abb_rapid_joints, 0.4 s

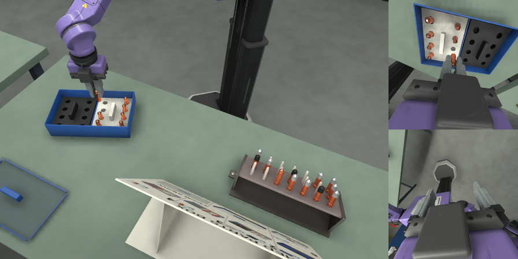R joints 170 41 55 88 34 -159 112, 353 -235 1441, 0 0 -100, 0 -100 0, 94. L joints 111 -13 -42 74 72 -69 51, 579 384 962, -1 0 -100, 96 -28 -1, 13. Torso joints 834. Base. Camera 487 1060 1587, -20 -58 -79, -96 28 4
T_ROB_R: MoveAbsJ [169.8,40.7,55.2,88.2,34.4,-158.6,111.6], vmax, fine, tool0;
T_ROB_R: g_MoveTo 94.0;
T_ROB_L: MoveAbsJ [110.7,-12.7,-42.5,74.4,72.3,-69.2,50.7], vmax, fine, tool0;
T_ROB_L: g_MoveTo 12.8;
Set_torso [833.5];
Set_base [0.0,0.0,0.0];

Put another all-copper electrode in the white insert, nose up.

T_ROB_L: MoveAbsJ [110.0,-12.5,-42.2,73.9,72.3,-68.4,50.5], vmax, fine, tool0;
T_ROB_L: g_MoveTo 0.2;
